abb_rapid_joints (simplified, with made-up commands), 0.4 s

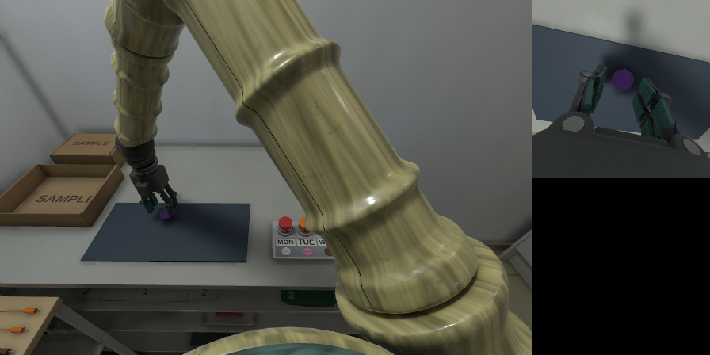R joints 135 -13 20 99 -8 -36 60, 719 56 63, -1 0 -100, -51 -86 0, 54. Torso joints 633. Base. Head -24 42. Camera 126 -34 638, 67 -31 -67, -41 -91 0
MoveAbsJ [135.2,-12.9,19.7,98.7,-8.4,-35.9,60.4], v10, fine, tool0;
g_MoveTo 54.4;
Set_torso [632.9];
Set_base [0.0,0.0,0.0];
Set_head [-24.4,42.3];

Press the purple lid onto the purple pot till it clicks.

MoveAbsJ [134.5,-13.2,19.5,98.7,-9.1,-34.8,61.1], v30, fine, tool0;
Set_base [0.1,0.0,0.0];
Set_head [-24.2,42.3];
